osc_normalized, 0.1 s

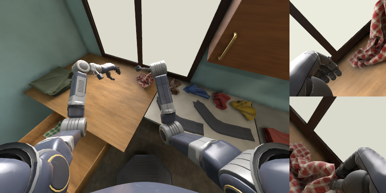R 643 -65 942, 25 -3 -97, 96 -11 25, 0, tips 16 42 126, 23 52 126, 4 52 128, -13 47 121, -28 49 110. L 664 212 920, 26 -22 -94, -72 60 -34, 42, tips 15 -19 124, 21 -75 125, 4 -75 125, -12 -76 121, -28 -78 109. Base. Head 0 52. Camera 110 1 1387, 61 0 -79, 0 -100 0

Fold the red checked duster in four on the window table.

[-0.048, 0.020, 0.053, 0.000, 0.000, 0.000, 1.00, 0.000, 0.000, 0.000, 0.000, 0.000, 0.000, 0.000, 0.000, 0.000, 0.000, 0.000, 0.000, 0.000, 0.000, 0.000, 0.000, 0.000, 0.000, 0.000, 0.000, 0.000, 0.13, 0.000, 0.000, 0.000, 0.000, 0.000, 0.000, 0.000, 0.000, 0.000, 0.000, 0.000, 0.000, 0.000, 0.000, 0.000, 0.000, 0.000, 0.000, 0.000, 0.000]
